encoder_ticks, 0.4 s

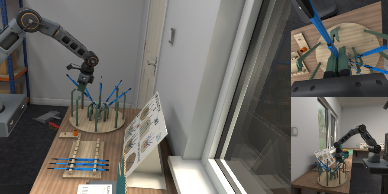R joints -22 34 94 9 65 -152, 469 195 181, -25 5 -97, 19 98 0, 2. Torso joints 511. Base. Camera 528 -1009 664, 24 89 -38, 97 -21 13
1796,2436,3116,2149,2786,324,2,511,0,0,2048

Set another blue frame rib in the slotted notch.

1787,2461,3109,2135,2774,271,0,511,0,0,2048
